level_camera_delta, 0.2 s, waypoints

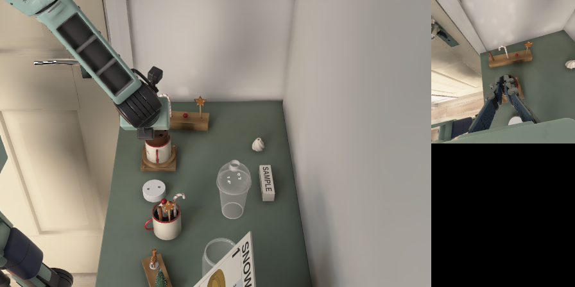R -138 862 965, -1 76 65, 100 0 2, 7. Camera 1842, 1 69 72, 100 -1 0

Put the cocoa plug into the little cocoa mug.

R500518500500500500494
